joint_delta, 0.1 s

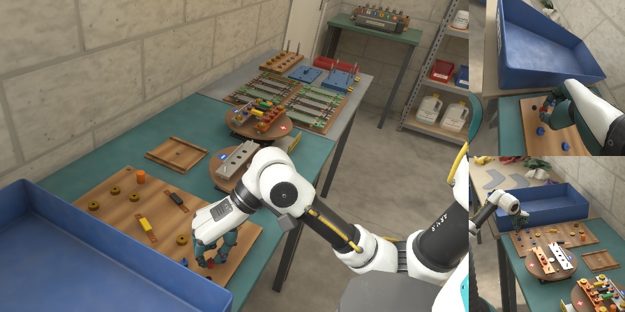R joints -5 14 131 33 -91 -23, 368 -197 40, 0 0 -100, 77 64 0, 3, tips 15 34 124, 16 60 125, 6 44 65, -10 41 57, -22 40 52. Torso joints 396. Base. Camera 252 235 598, 19 -81 -56, -95 -30 12

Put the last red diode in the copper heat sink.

R506672494663560533497t502518493i503483493m500501498r500502499l500500499 B500500500
